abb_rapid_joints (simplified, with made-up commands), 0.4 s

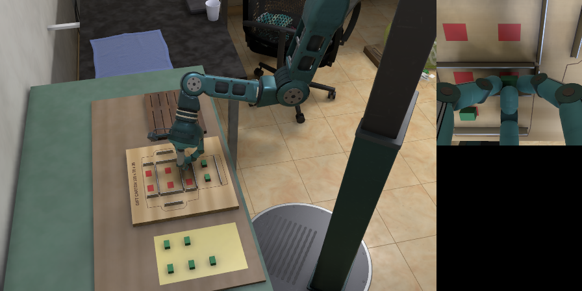R joints -30 6 96 37 -86 113, 355 236 51, 0 0 -100, 16 -99 0, 10, tips 0 -18 152, 16 9 153, 3 -2 143. Torso joints 766. Base. Camera -134 980 1016, 33 -62 -71, -89 -46 0
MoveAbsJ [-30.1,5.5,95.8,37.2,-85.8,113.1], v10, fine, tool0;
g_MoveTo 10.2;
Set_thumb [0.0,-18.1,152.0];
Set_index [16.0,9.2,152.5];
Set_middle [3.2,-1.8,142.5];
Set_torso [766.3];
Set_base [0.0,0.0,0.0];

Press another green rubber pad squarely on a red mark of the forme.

MoveAbsJ [-30.1,5.3,94.7,37.2,-84.8,112.3], v20, fine, tool0;
g_MoveTo 0.0;
Set_thumb [0.0,-12.0,149.3];
Set_index [7.7,4.7,148.5];
Set_middle [2.7,-1.4,142.8];
